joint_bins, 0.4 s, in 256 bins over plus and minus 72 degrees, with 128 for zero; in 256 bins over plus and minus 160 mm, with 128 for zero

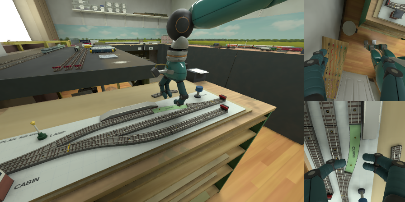R joints 62 87 -69 115 83 -69 62, 388 -364 49, 2 -1 -100, 96 -29 2, 35, tips 0 -27 129, 12 25 131, -12 26 131. L joints 99 116 -60 127 122 -102 124, 272 377 342, 0 0 -100, -9 -100 0, 126, tips 0 75 145, 12 -74 147, -12 -74 147. Torso joints 473. Base. Head -43 30. Camera 174 -62 253, 64 -59 -49, -68 -73 0

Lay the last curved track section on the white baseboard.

132 118 128 91 138 125 97 71 128 128 128 128 128 128 128 128 128 128 128 128 128 128 128 128 255 128 128 128 128 128 128 128 128 128 129 128 128 128 128 128
